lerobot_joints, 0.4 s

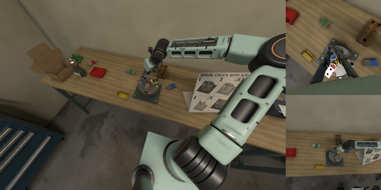R joints 30 58 83 114 -79 51 38, 493 291 1012, 29 32 -90, 75 -66 1, 23. Torso joints 394. Base. Camera -14 157 1517, 52 17 -84, 31 -95 0
{"j1.pos": 29.8, "j2.pos": 58.0, "j3.pos": 83.5, "j4.pos": 114.4, "j5.pos": -78.6, "j6.pos": 50.9, "j7.pos": 37.5, "grip.pos": 17, "t1.pos": 394.2, "forward.pos": 0.0, "left.pos": 0.0, "turn_left.pos": 0.0}

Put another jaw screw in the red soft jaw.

{"j1.pos": 29.1, "j2.pos": 59.8, "j3.pos": 81.1, "j4.pos": 102.8, "j5.pos": -75.6, "j6.pos": 55.3, "j7.pos": 34.7, "grip.pos": 17, "t1.pos": 392.9, "forward.pos": 0.0, "left.pos": 0.1, "turn_left.pos": 0.0}
